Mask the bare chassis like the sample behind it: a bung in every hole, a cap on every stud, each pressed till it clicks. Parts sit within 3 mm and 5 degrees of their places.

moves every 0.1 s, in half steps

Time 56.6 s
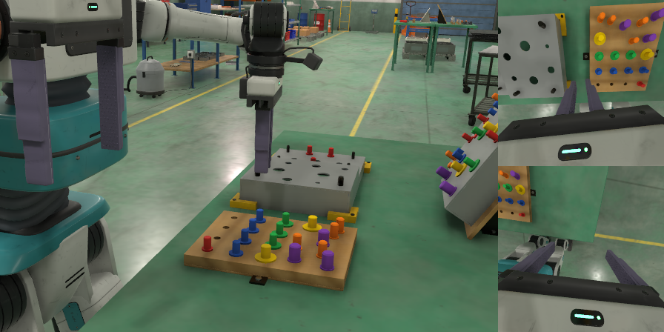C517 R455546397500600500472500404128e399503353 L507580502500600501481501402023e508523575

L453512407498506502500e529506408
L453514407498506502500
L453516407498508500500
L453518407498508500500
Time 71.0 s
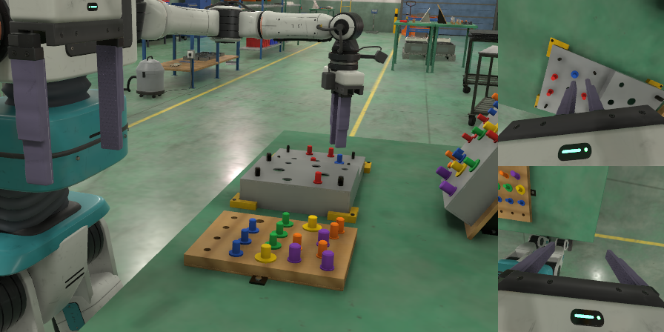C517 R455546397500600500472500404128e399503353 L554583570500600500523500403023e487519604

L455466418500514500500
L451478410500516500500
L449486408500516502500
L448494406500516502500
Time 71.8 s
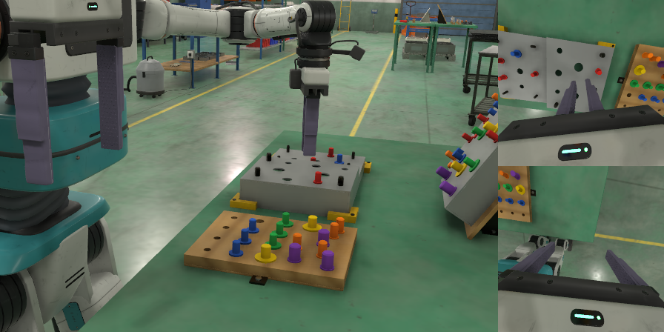C517 R455546397500600500472500404128e399503353 L532579529500600501499501400023e496519596

L449508408498516502500
L449510408498516502500
L450512406500516502500
L450514406500516500500
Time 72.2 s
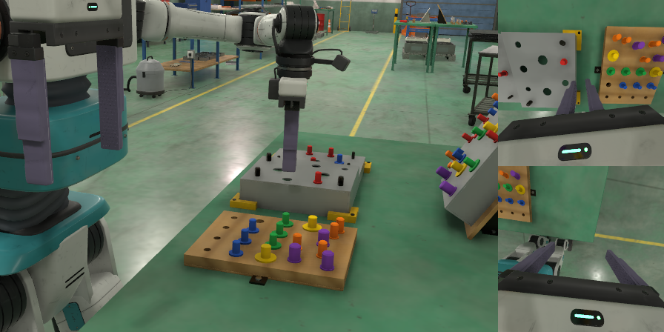C517 R455546397500600500472500404128e399503353 L520581508500600501486501401023e504522583

L449516408500514500500
L449520408498514500500
L451522410498516500500
L455524420498514500500
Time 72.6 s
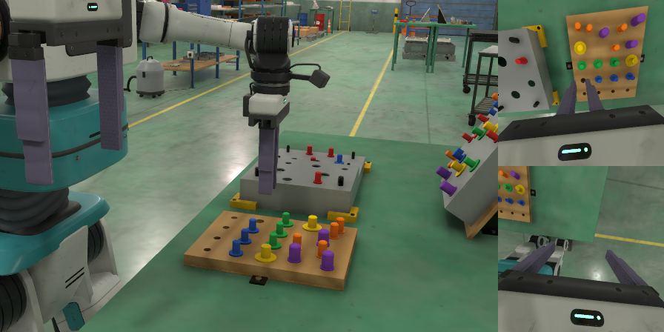C517 R455546397500600500472500404128e399503353 L509586488500600501475501403023e511525565

L463524431498510502500
L473522450
L484520468
L493512486
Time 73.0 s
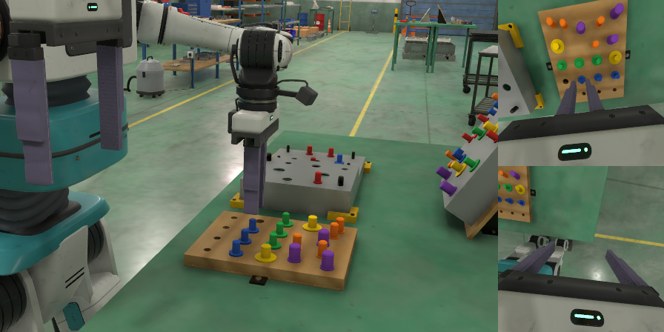C517 R455546397500600500472500404128e399503353 L504590478500600500472500404023e513529553

hold
L500500500
hold
L500504500
L500520500
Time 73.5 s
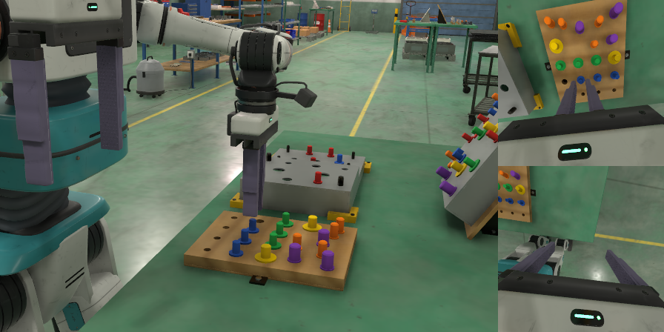C517 R455546397500600500472500404128e399503353 L504591478500600500472500404023e512529553

L500536500
L500534500
L500522500500500500477
L500512500
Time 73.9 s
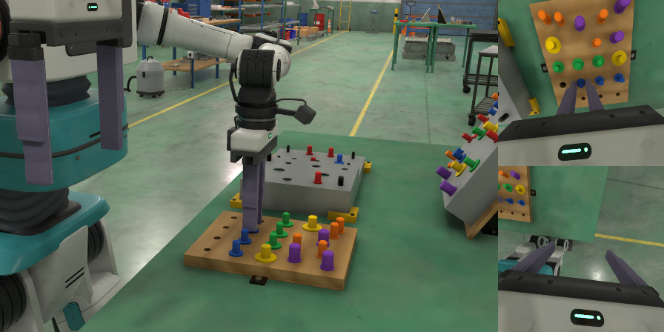C517 R455546397500600500472500404128e399503353 L504598478500600500472500404023e512532553

hold
L500502500
hold
hold
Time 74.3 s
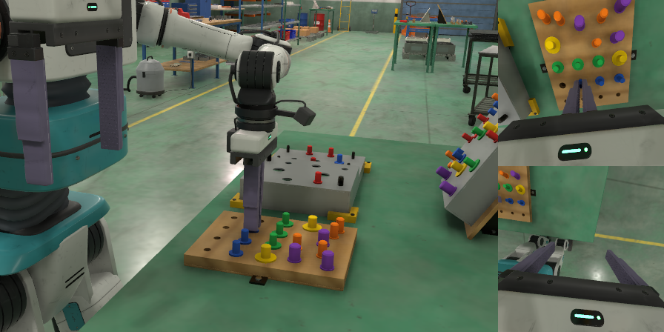C517 R455546397500600500472500404128e399503353 L504598478500600500472500404007e512533553

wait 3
L500482500
L501462504
L506446522
L512440543
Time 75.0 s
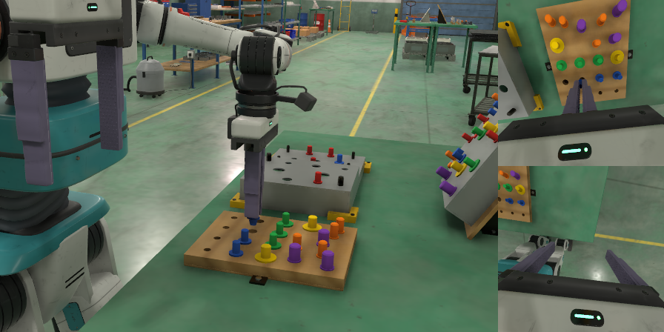C517 R455546397500600500472500404128e399503353 L505591480500600499472500404007e512529555

L519446569502498500500
L523458588502494500500
L523472597502492500500
L525480599502492500500
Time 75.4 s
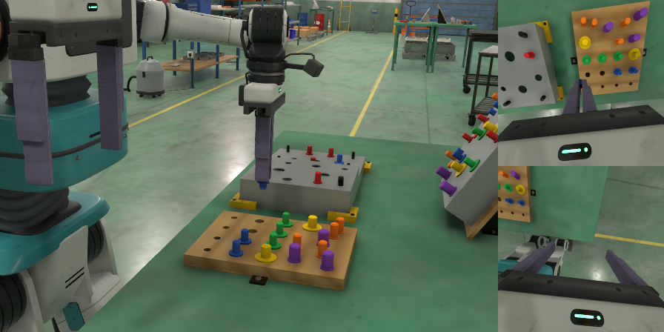C517 R455546397500600500472500404128e399503353 L509581498500600500476500403007e509524573

L527486599502492500500
L526492601502492500500
L525496601500492500500
L525498601500492500500
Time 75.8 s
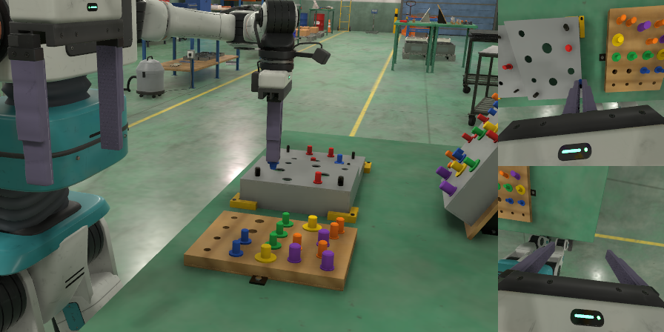C517 R455546397500600500472500404128e399503353 L515579521500600499482499402007e497521594

L526500601502492500500
L526502601502492500500
L526504601502492500500
L526506601502492500500
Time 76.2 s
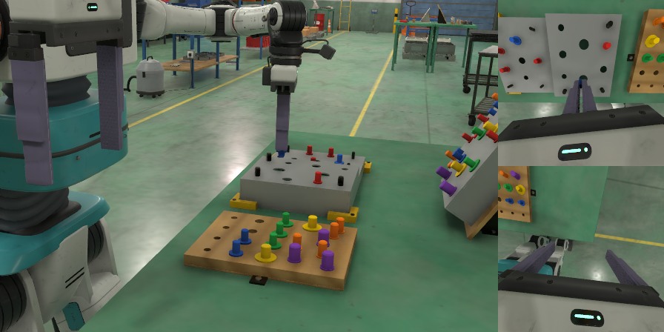C517 R455546397500600500472500404128e399503353 L521579543500600500488500401007e483519608

L527508599500492500500
L527510599500492498500
L526514601502492498500
L525516599502492500500
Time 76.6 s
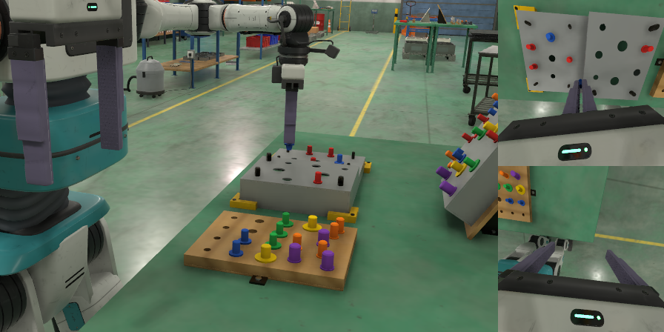C517 R455546397500600500472500404128e399503353 L526581566500600499494499400007e470516616

L523518590502494500500
L521520578502496498500
L516520554
L508520532500498498500
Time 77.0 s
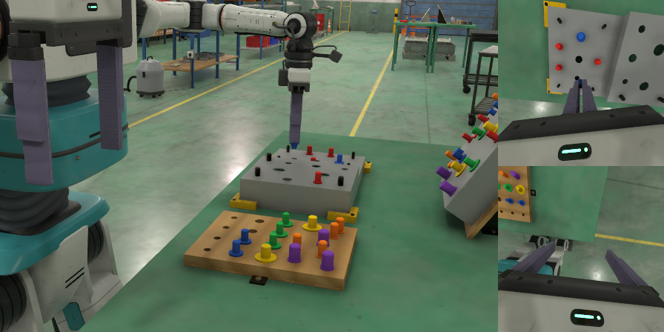C517 R455546397500600500472500404128e399503353 L531586582500600500497500400007e465515618

L503512515
hold
hold
hold
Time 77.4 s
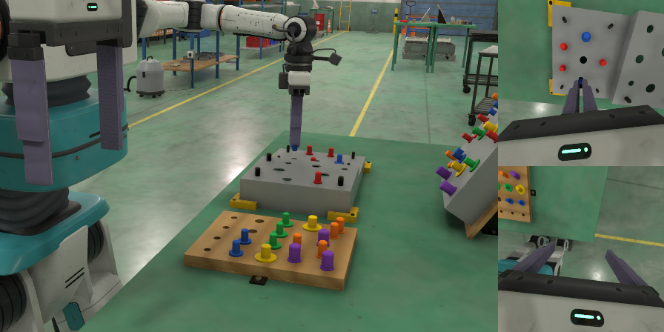C517 R455546397500600500472500404128e399503353 L531587584500600500498500400009e464514618

L500512500
L500524500
L500528500
L500524500
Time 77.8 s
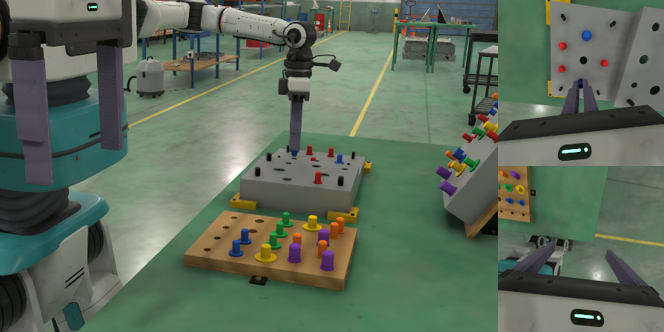C517 R455546397500600500472500404128e399503353 L531591584500600500498500400010e464515618

L500522500
L500524500
L500528500
L500530500
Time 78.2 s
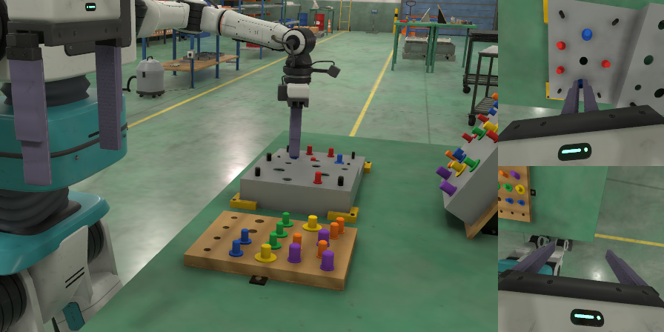C517 R455546397500600500472500404128e399503353 L531595584501600500498500400011e465515618

L500524500
hold
hold
L500512500
L500502500500500502512
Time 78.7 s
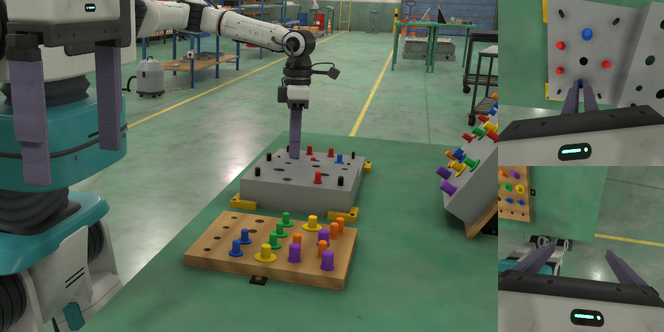C517 R455547397500600500472500404128e399503353 L531595584501600500498500400011e465515618

L500500500
hold
hold
hold
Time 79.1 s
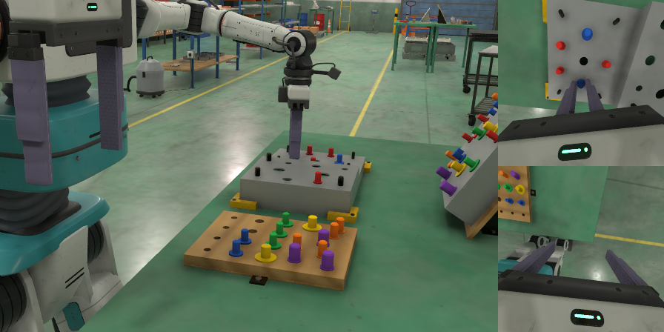C517 R455546397500600500472500404128e399503353 L531595584500600500498500400023e465515618

hold
L500498500
L500482500
L499462496
L495448476
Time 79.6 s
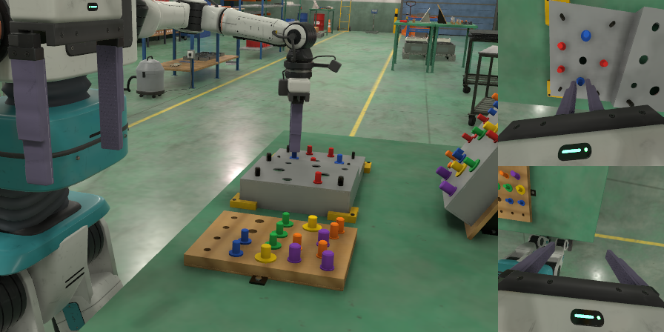C517 R455546397500600500472500404128e399503353 L531590583500600500498500400023e465515618

L487444453
L482452427500504500500
L477464410500506500500
Re500502500 L475476403500506502500e543504480
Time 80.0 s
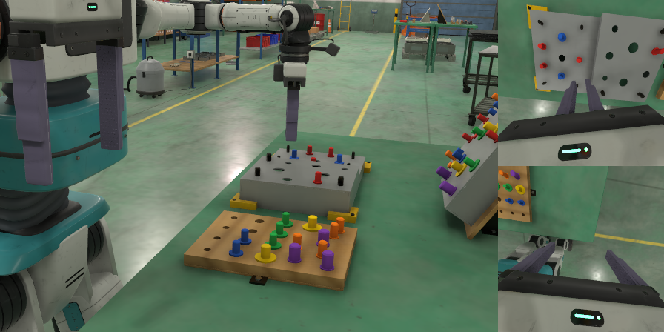C517 R455546397500600500472500404128e399503353 L527580566501600500495500400023e469516617

L473486401500508502500
L474492399500508500500
L474496399500506502500
L474500399498506502500
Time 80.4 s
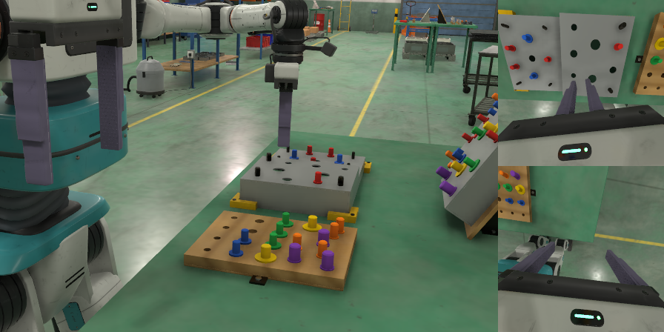C517 R455546397500600500472500404128e399503353 L521578544500600501490501401023e481518609

L474502399498508500500
L474504399498508500500e563508441
L474506399500508502500e564508433
L474508399500508502500e562514427
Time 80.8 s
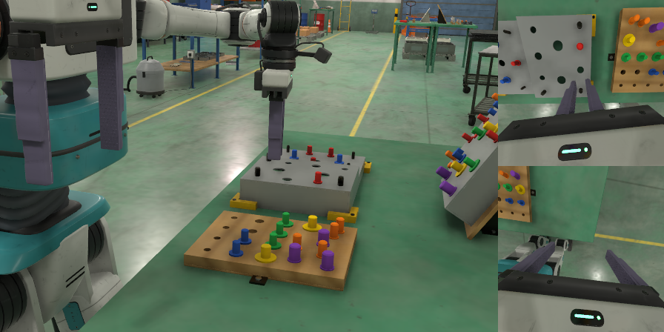C517 R455546397500600500472500404128e399503353 L515579521500600501483501401023e496520596

L473508401498506500500e555516419
L473510401498506500500e550512414
L474512399498508500500
L475514399498508500500
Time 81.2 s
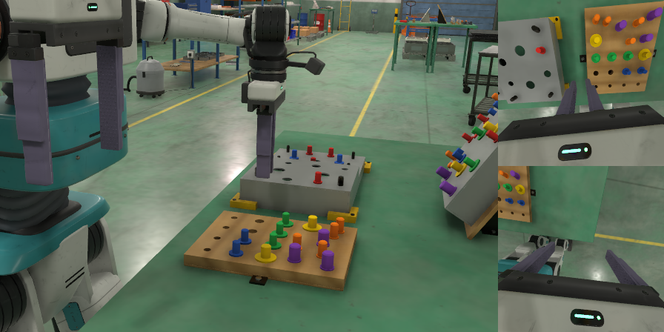C517 R455546397500600500472500404128e399503353 L509582499500600500478500402023e508523576

L475516401498508500500
L473518401500508500500
L475520403500506500500
L477522412498506500500
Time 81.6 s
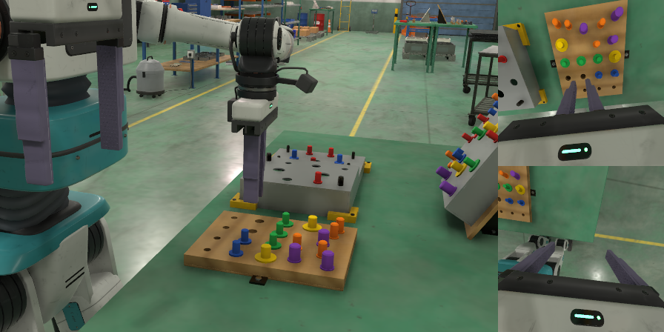C517 R455546397500600500472500404128e399503353 L504586477500600501473501404023e513526553

L481522425
L486522446498502500500
L491520465
L497512483
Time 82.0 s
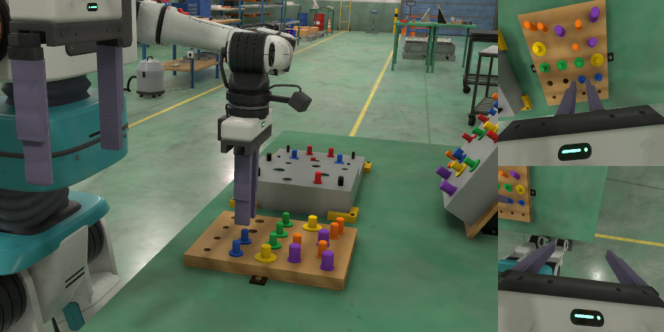C517 R455546397500600500472500404128e399503353 L501590467500600501472501404023e513528541

L499504496
hold
hold
L500520500
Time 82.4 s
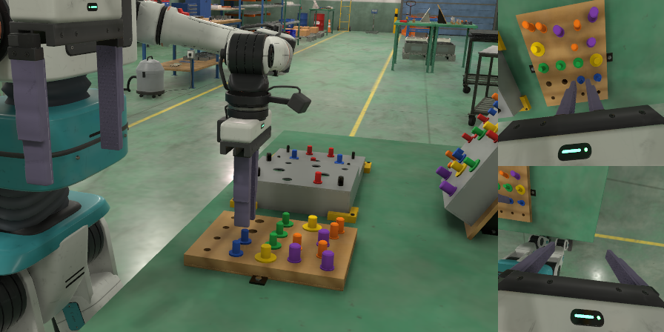C517 R455546397500600500472500404128e399503353 L501591466500600500472500404023e513529540

L500538500
L500534500
L502520500500500500477
L500512500
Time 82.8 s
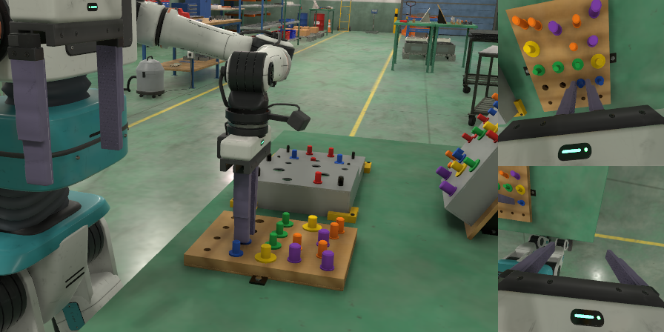C517 R455546397500600500472500404128e399503353 L501598467500600501472501404023e512532541

L500506500
L500502500
hold
hold
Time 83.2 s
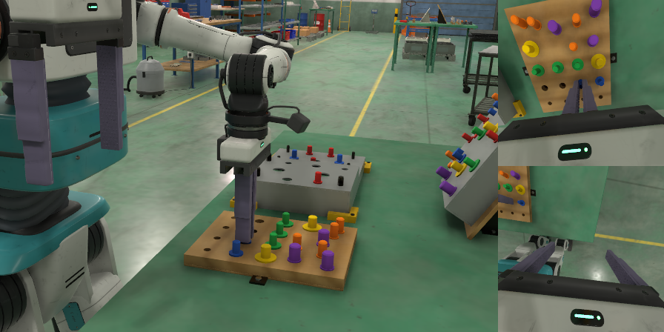C517 R455546397500600500472500404128e399503353 L501598467500600500472500404007e512532541

hold
hold
hold
L500482500
L504464503
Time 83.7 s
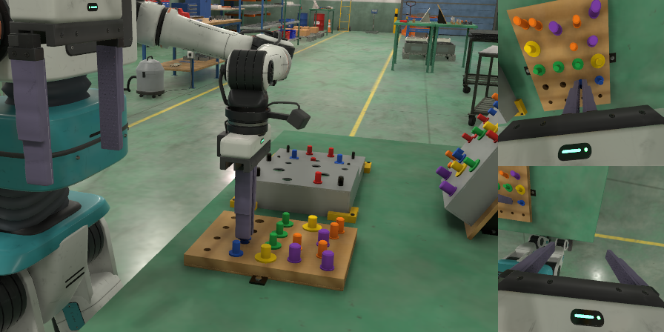C517 R455546397500600500472500404128e399503353 L501595467500600500472500404007e512532541

L513450519
L525442538
L540448555
L549458569
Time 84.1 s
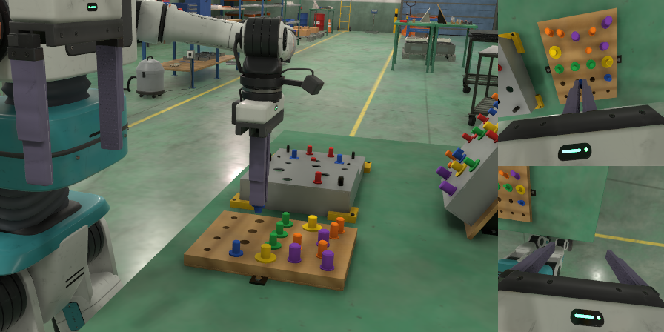C517 R455546397500600500472500404128e399503353 L508584476500600500472500404007e513525549

L554468576
L556476579
L556482579
L557484581500500500500
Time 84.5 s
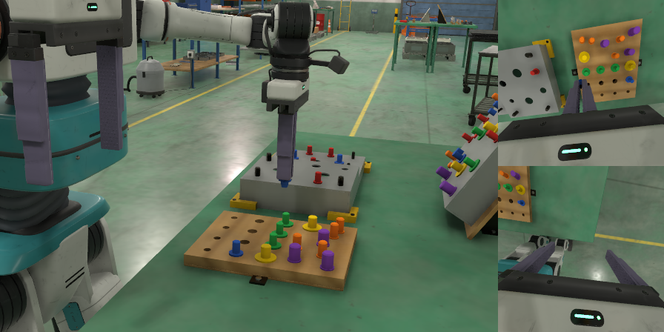C517 R455546397500600500472500404128e399503353 L520579494500600500471500404007e511522566

L559486581
L557490581
L558494579
L558496579
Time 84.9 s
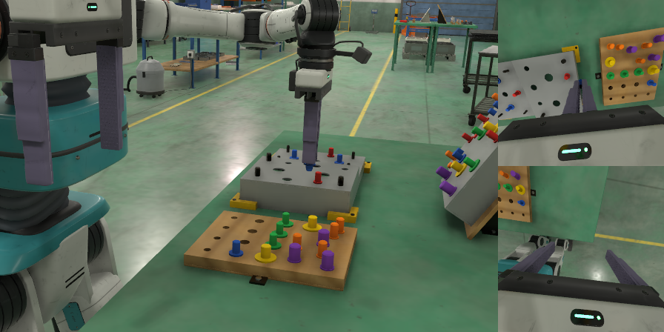C517 R455546397500600500472500404128e399503353 L533577512500600499471499404007e506520580

L557496581
L557498583
L557502581
L558506579
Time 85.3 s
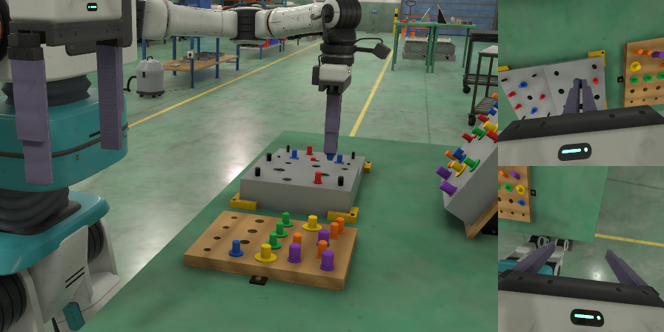C517 R455546397500600500472500404128e399503353 L545577530500600499471499404007e501519589

L553510572
L545514562
L532516545
L519516528
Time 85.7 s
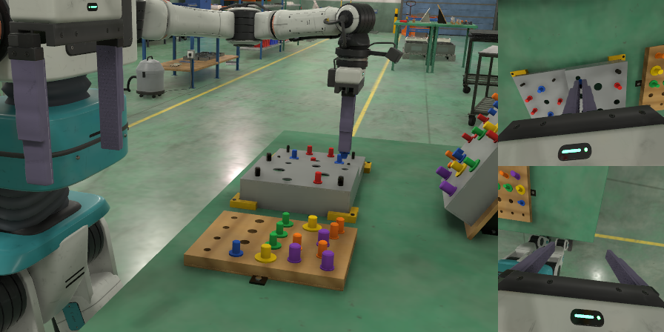C517 R455546397500600500472500404128e399503353 L554580542500600500472499404007e499520592

L509510514
hold
hold
hold
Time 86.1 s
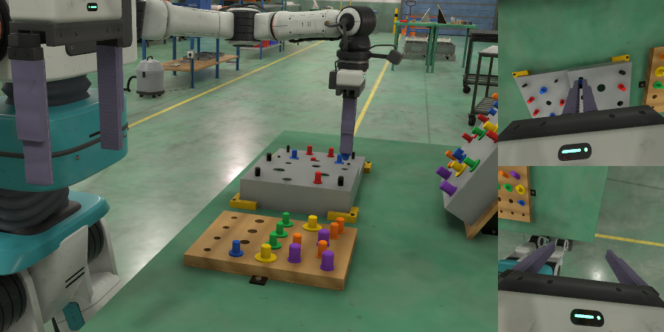C517 R455546397500600500472500404128e399503353 L555581543500600500471500404008e498520593

L500512500
L500524500
L500528500
L500526498
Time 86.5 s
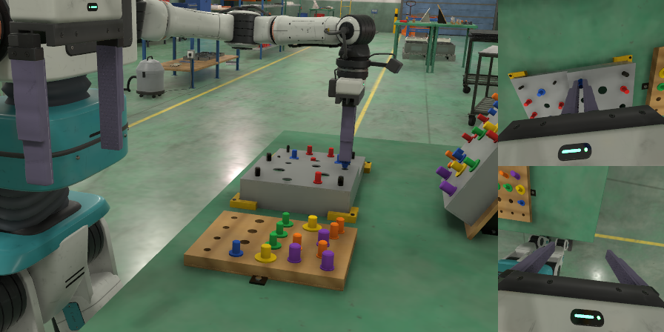C517 R455546397500600500472500404128e399503353 L555585543500600500472500404010e498521593

L500524500
L500524500
L500528500
L500530500
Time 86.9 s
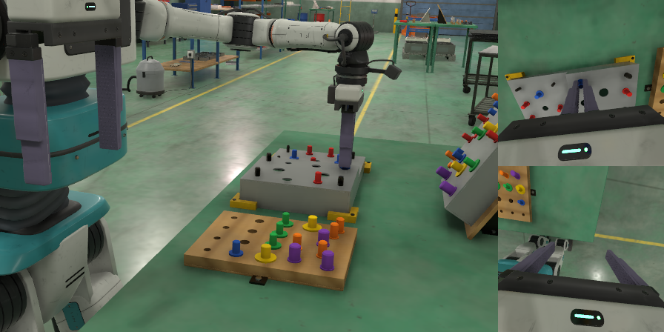C517 R455546397500600500472500404128e399503353 L555589543501600500472500404011e498523593

L500526500
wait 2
L500512500
L500502500500500502512
hold
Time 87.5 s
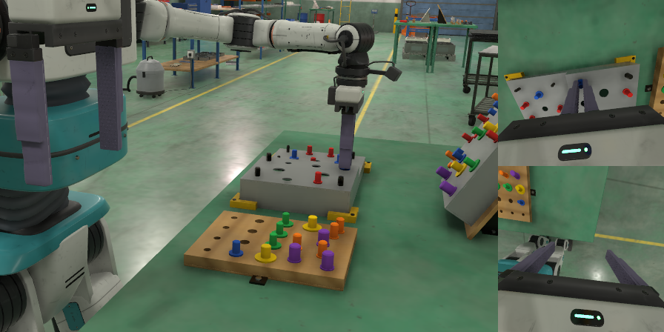C517 R455546397500600500472500404128e399503353 L555589543500600500472500404011e498523592

L500500500500500500500
hold
hold
hold
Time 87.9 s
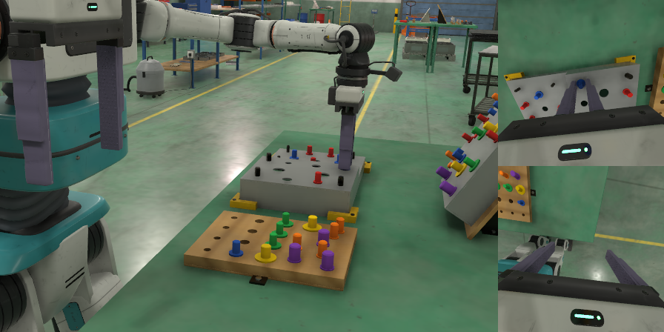C517 R455546397500600500472500404128e399503353 L555589543500600500472500404023e498523592

L500496500
L500482500
L497464495
L487450481
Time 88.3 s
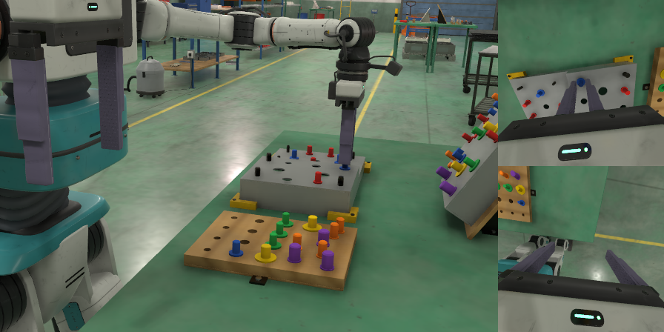C517 R455546397500600500472500404128e399503353 L554585543500600500472500404023e498522592

L475444464
L463454441e513480484
L452468423
L445484418
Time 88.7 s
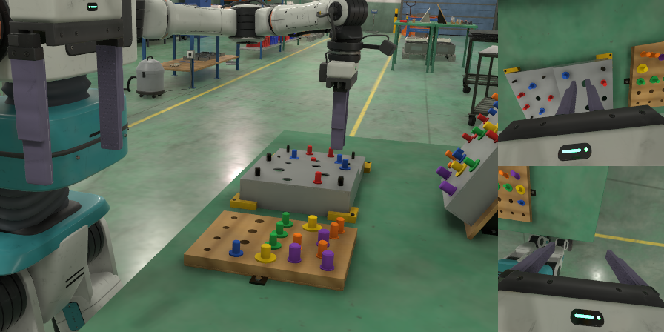C517 R455546397500600500472500404128e399503353 L547575531500600500472500404023e501518589

L444494415
L446500416
L446502416
L443506417
